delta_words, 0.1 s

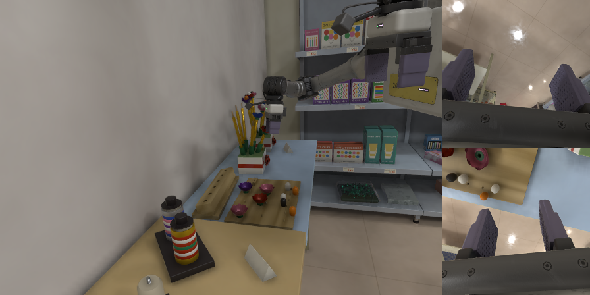R 179 290 1085, -12 99 -10, -5 9 99, 53. L 298 59 507, 0 100 0, -1 0 100, 94. Base. Camera 525, -3 30 95, 100 9 0

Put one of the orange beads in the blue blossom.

R right 4 down 32 near 52 tipaway 1 tipright 2 close 2 L right 0 B500500500
